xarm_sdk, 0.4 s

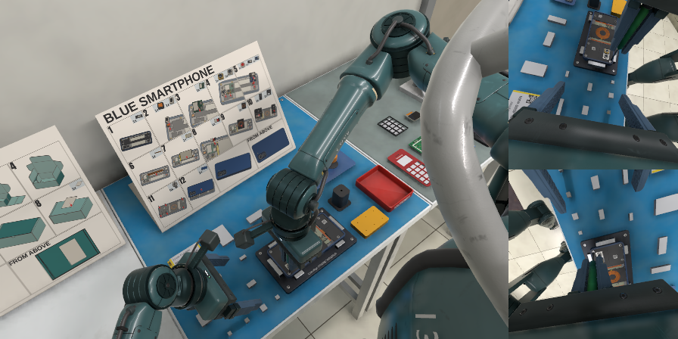R 345 -84 884, 0 0 -100, 96 -27 0, 12. L 401 8 866, -16 -62 -76, -97 25 0, 100. Base. Camera 151 191 1525, 46 -48 -75, -77 -64 -7
right.set_servo_cartesian([344.6, -83.7, 883.7, 179.8, 0.1, 74.3])
right.set_gripper_position(95)
left.set_servo_cartesian([401.3, 7.7, 866.2, 179.9, -40.1, -104.3])
left.set_gripper_position(773)
base.move(0.0, 0.0, 0.0)

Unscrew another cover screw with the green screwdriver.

right.set_servo_cartesian([344.5, -84.6, 885.7, 179.9, 0.1, 74.1])
right.set_gripper_position(0)
left.set_servo_cartesian([401.5, 7.6, 866.2, 179.9, -40.1, -104.3])
base.move(0.1, 0.0, 0.0)
